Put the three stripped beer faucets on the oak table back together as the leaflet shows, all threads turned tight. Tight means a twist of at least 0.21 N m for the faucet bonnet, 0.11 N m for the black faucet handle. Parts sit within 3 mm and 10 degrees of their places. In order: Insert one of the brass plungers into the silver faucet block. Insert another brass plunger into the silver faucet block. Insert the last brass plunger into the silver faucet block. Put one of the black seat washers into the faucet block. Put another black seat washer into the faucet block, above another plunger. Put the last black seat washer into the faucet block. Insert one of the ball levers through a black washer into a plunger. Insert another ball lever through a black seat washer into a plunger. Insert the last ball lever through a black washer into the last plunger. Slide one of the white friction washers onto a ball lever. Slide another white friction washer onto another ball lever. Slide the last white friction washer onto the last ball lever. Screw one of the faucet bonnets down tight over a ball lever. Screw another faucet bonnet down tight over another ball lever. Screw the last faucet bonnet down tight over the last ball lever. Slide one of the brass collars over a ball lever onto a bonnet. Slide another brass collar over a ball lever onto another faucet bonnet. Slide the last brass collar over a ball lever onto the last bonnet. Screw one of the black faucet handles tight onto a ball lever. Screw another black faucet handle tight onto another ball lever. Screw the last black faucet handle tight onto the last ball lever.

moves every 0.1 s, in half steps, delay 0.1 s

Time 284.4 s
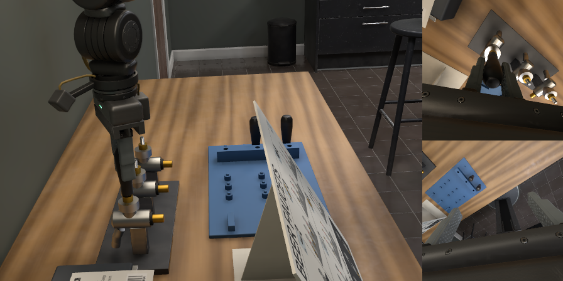C524 R524515579500600500537500593110e585425609 L460601446500600500460500592026e516512432

L500500500500544500500
L500500500500586500500
L500500500500608500500
L499500502500614500500
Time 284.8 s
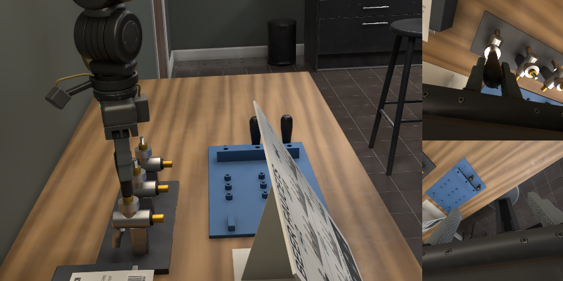C524 R524515580500600500537500593110e585425609 L460601446500600500488500599026e515511432

L499500502500614500500
L499500502500616500500e496480505
L499500502500614500500
L499500502500614500500
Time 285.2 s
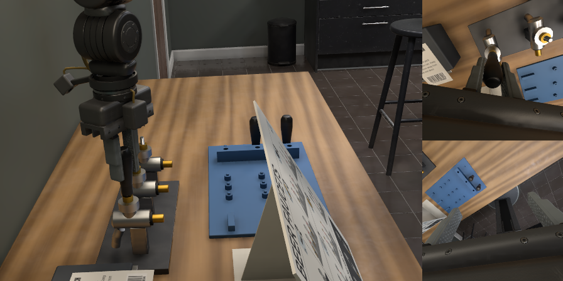C524 R524515579500600500537500593110e585425609 L460601446500600500563500578026e515509433

L499500502500614500500
L499500502500614500500
L499500502500616500500
L499500502500614500500
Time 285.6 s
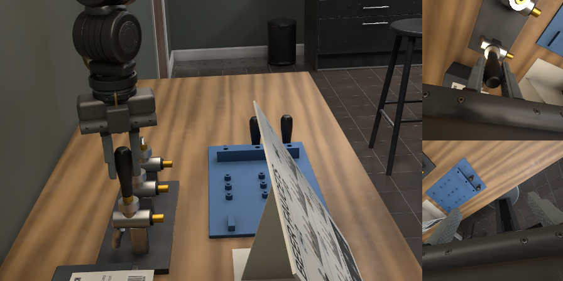C524 R524515579500600500537500593110e585425609 L460601446500600500600500509026e514506433

L499500502500614500500e496484505
L501500503500614500500
L501500503500614500500
L501500503500614500500e500498500
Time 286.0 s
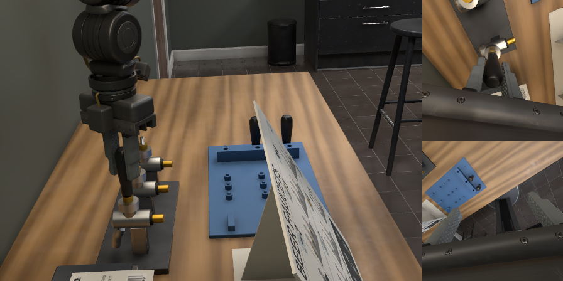C524 R524516579500600500537500593110e585426609 L460601446500600500575500434026e513504434

L501500503500614500500
L502500501502616501500e502504494
L502500501500614500500
L502500501500614500500e501504496
